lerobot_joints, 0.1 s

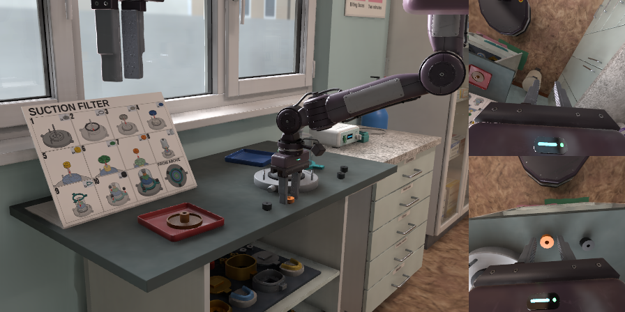R joints -7 -1 1 79 3 -72 16, 392 -224 17, 0 0 -100, 33 94 0, 42. L joints -15 112 1 101 -71 18 106, 400 496 398, 0 0 -100, 0 100 0, 30. Torso joints 935. Base. Camera 92 948 438, 35 -90 -25, -93 -37 1
{"right_j1.pos": -7.0, "right_j2.pos": -1.1, "right_j3.pos": 0.7, "right_j4.pos": 79.4, "right_j5.pos": 2.6, "right_j6.pos": -72.2, "right_j7.pos": 16.0, "right_grip.pos": 38, "left_j1.pos": -14.5, "left_j2.pos": 112.0, "left_j3.pos": 0.7, "left_j4.pos": 100.5, "left_j5.pos": -71.5, "left_j6.pos": 18.1, "left_j7.pos": 106.4, "left_grip.pos": 28, "t1.pos": 934.5, "forward.pos": 0.0, "left.pos": 0.0, "turn_left.pos": 0.0}

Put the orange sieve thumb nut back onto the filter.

{"right_j1.pos": -7.1, "right_j2.pos": -1.0, "right_j3.pos": 0.5, "right_j4.pos": 79.5, "right_j5.pos": 2.7, "right_j6.pos": -72.4, "right_j7.pos": 16.0, "right_grip.pos": 14, "left_j1.pos": -14.5, "left_j2.pos": 112.0, "left_j3.pos": 0.8, "left_j4.pos": 100.5, "left_j5.pos": -71.5, "left_j6.pos": 18.1, "left_j7.pos": 106.4, "left_grip.pos": 28, "t1.pos": 934.5, "forward.pos": 0.0, "left.pos": 0.0, "turn_left.pos": 0.0}
